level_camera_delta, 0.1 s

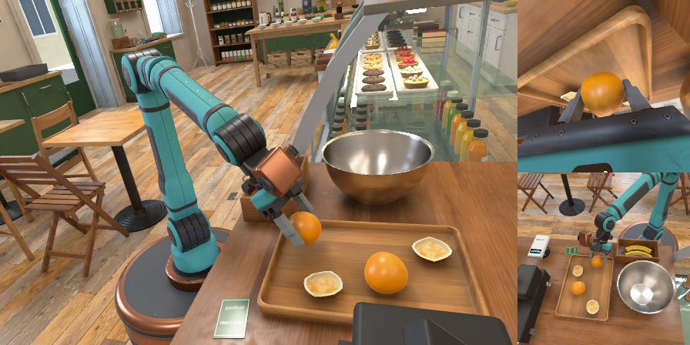R 36 433 579, 48 82 -30, 53 0 85, 66. Camera 1394, -6 45 89, 99 14 0

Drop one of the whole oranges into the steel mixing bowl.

R512444522501499502495
